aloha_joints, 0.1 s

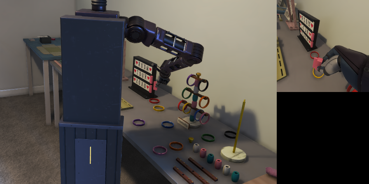R joints 23 72 -58 102 21 -30 99, 465 -326 168, 20 38 -90, 88 -48 -1, 3, tips 13 28 104, 13 50 105, 6 38 53, -8 34 48, -18 34 43. Torso joints 784. Base. Camera -1212 -152 738, 94 -3 -35, -1 -100 6
[0.408, 1.251, -1.011, 1.776, 0.370, -0.531, 1.736, 0.04, 0.013, 0.028, 0.104, 0.013, 0.050, 0.105, 0.006, 0.038, 0.053, -0.008, 0.034, 0.048, -0.018, 0.034, 0.043, 0.784, 0.000, 0.000, 0.000]

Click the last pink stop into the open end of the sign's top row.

[0.486, 1.126, -0.968, 1.717, 0.371, -0.742, 1.784, 0.00, 0.014, 0.035, 0.102, 0.014, 0.042, 0.103, 0.006, 0.038, 0.053, -0.008, 0.034, 0.048, -0.018, 0.034, 0.043, 0.785, 0.000, 0.000, 0.000]
